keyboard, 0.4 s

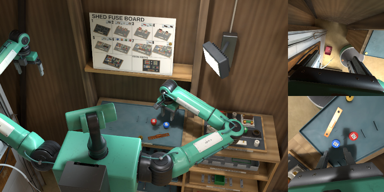R 106 1292 1181, 1 100 0, -82 1 58, 46. L -607 1046 1277, 0 100 0, 99 0 -15, 110. Base. Camera 1387, -1 69 72, 100 2 0

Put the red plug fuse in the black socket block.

R> a55 f17 w15 q11
